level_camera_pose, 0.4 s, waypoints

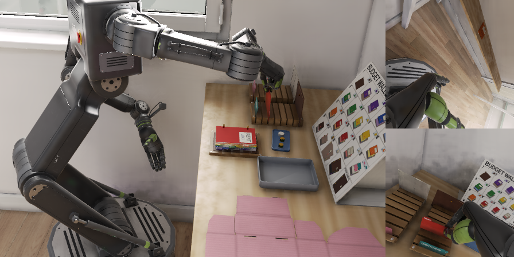R 297 719 1504, 2 98 18, 99 0 -15, 0, tips 15 38 125, 17 49 125, 7 44 66, -10 40 59, -21 40 53. L -112 1008 1490, 2 8 -100, -54 -84 -7, 96, tips 15 12 123, 21 -106 124, 4 -106 125, -13 -107 122, -28 -104 102. Base. Camera 1616, 2 51 86, 100 -3 0
R574680626502598518599500485000t500500500i500500500m500500500r500500500l500500500 L472752623502508400446416493096t500500500i500500500m500500500r500500500l500500500 B500500500

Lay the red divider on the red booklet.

R574663625502598518599501484001t502514495i502493496m500501497r500501499l500501498
